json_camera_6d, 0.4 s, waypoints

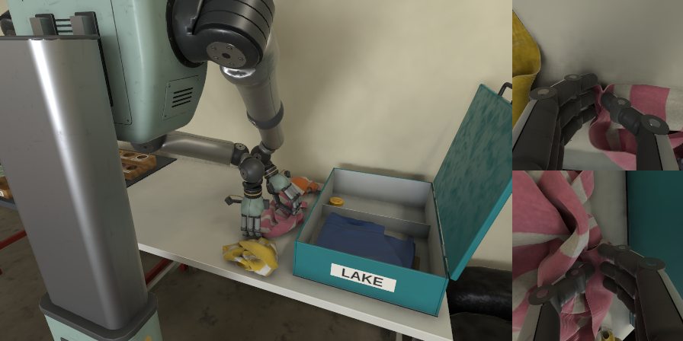R 133 146 1161, 50 86 6, 71 -37 -61, 4, tips 0 -12 145, 23 9 147, 0 10 147, -23 12 147. L -7 211 1076, 2 91 42, 28 -41 87, 4, tips 0 13 144, 23 -9 147, 0 -9 147, -23 -7 147. Base. Camera 648, -1 -91 -41
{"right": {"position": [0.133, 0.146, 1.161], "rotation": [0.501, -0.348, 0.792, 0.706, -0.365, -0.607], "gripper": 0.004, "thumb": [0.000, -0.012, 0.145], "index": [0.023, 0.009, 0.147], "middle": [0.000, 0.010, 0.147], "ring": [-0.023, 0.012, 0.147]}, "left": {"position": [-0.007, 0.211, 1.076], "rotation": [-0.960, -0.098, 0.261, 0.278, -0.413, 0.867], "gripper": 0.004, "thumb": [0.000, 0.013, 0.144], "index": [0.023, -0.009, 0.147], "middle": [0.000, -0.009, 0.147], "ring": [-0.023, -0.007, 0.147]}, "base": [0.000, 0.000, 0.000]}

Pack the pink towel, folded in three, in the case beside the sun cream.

{"right": {"position": [0.133, 0.146, 1.162], "rotation": [0.501, -0.347, 0.793, 0.707, -0.365, -0.606], "gripper": 0.000, "thumb": [0.000, -0.004, 0.145], "index": [0.023, 0.000, 0.146], "middle": [0.000, 0.001, 0.146], "ring": [-0.023, 0.003, 0.146]}, "left": {"position": [-0.007, 0.210, 1.077], "rotation": [-0.960, -0.097, 0.261, 0.277, -0.413, 0.868], "gripper": 0.000, "thumb": [0.000, 0.008, 0.145], "index": [0.023, -0.001, 0.147], "middle": [0.000, 0.000, 0.146], "ring": [-0.023, -0.001, 0.147]}, "base": [0.000, 0.000, 0.000]}
